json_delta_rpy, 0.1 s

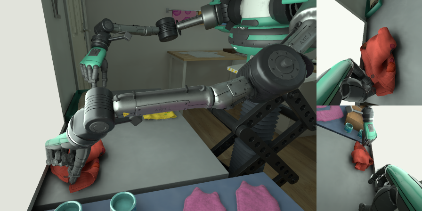R 623 -67 874, -2 0 -100, 44 90 -1, 31, tips 15 15 124, 15 79 125, 7 43 74, -10 41 66, -22 39 60. L 687 248 758, 22 14 -97, -51 86 0, 0, tips 16 -39 125, 18 -52 126, 6 -44 64, -10 -41 57, -22 -41 52. Base. Camera 578 635 1089, -22 -89 -39, -97 23 2

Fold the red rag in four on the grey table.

{"right": {"position": {"x": -3.8, "y": -4.5, "z": 1.2}, "rotation": {"roll": 0.5, "pitch": 1.0, "yaw": -1.4}, "grip": 0.40, "thumb": {"thumb_x": 0.0, "thumb_y": -1.3, "thumb_z": 0.0}, "index": {"index_x": 0.0, "index_y": 1.2, "index_z": 0.0}}, "left": {"position": {"x": -3.7, "y": -1.4, "z": 12.2}, "rotation": {"roll": -0.3, "pitch": 0.4, "yaw": 1.0}, "middle": {"middle_x": 0.0, "middle_y": -0.2, "middle_z": 1.3}, "ring": {"ring_x": 0.0, "ring_y": 0.9, "ring_z": 1.6}, "little": {"little_x": -0.3, "little_y": 0.1, "little_z": 1.3}}}
